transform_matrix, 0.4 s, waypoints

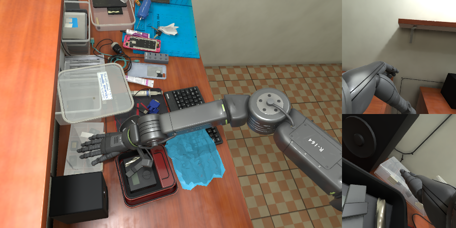R 580 -516 11, 10 -1 -99, 99 -9 11, 27, tips 47 88 62, 23 122 80, 3 132 82, -15 123 80, -34 103 71. L 457 -36 256, 40 -63 -66, -90 -41 -16, 81, tips 13 10 103, 18 -89 104, 3 -89 105, -11 -90 102, -24 -88 86. Camera 548 -256 725, -22 -47 -85, -97 17 16
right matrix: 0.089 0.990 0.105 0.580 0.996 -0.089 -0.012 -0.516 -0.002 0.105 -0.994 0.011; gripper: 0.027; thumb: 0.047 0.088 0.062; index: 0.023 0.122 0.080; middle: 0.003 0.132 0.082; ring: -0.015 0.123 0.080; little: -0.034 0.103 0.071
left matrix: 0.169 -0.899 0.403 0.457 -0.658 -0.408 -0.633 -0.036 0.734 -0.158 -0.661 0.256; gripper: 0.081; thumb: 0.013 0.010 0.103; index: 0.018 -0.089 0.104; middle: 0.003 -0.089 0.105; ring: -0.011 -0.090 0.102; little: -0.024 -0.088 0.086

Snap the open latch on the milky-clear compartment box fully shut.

right matrix: 0.089 0.994 0.070 0.576 0.996 -0.089 -0.009 -0.516 -0.002 0.070 -0.998 0.006; gripper: 0.011; index: 0.022 0.119 0.083; middle: 0.004 0.119 0.095; ring: -0.015 0.118 0.086; little: -0.033 0.103 0.071
left matrix: 0.169 -0.899 0.403 0.457 -0.658 -0.407 -0.633 -0.036 0.734 -0.159 -0.661 0.256
